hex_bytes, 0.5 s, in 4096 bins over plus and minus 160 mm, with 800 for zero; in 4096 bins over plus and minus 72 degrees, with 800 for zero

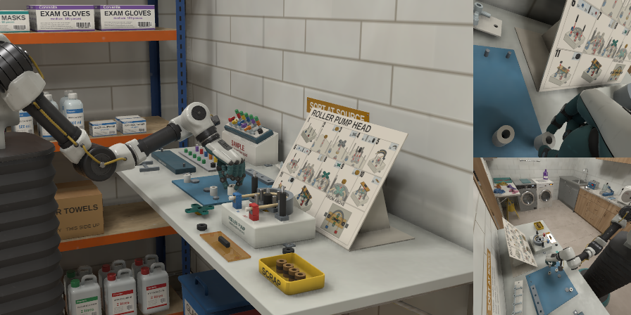R -17 507 1727, 0 100 0, 93 0 -38, 6, tips 15 32 124, 16 63 125, 7 44 70, -10 40 62, -21 40 55. Base. Camera 554, 0 24 97, 100 0 0

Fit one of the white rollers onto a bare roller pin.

579CE549E7FB7F69DAFFF8008008008008008008028027D080280D7D87F88017DB800800800
